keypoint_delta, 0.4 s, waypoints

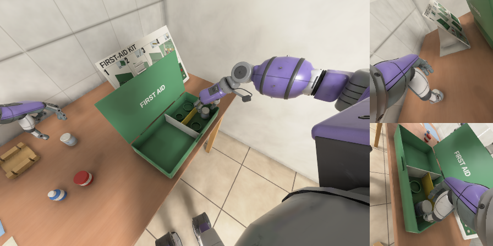R 97 477 418, -3 97 22, -98 1 -18, 42, tips 15 17 125, 24 74 126, 6 74 126, -10 43 56. L -455 390 260, 1 100 0, -15 1 -99, 66, tips 15 -6 124, 24 -87 126, 6 -87 125, -10 -41 66. Base. Head -25 55. Camera 546, 0 82 57, 100 0 0

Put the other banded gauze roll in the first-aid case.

R501461500506500501493500499t500498500i500504500m501505500r500498510 L460559516504500510492499493t500498500i500501500m501502500r500500499 B500500500 E501500
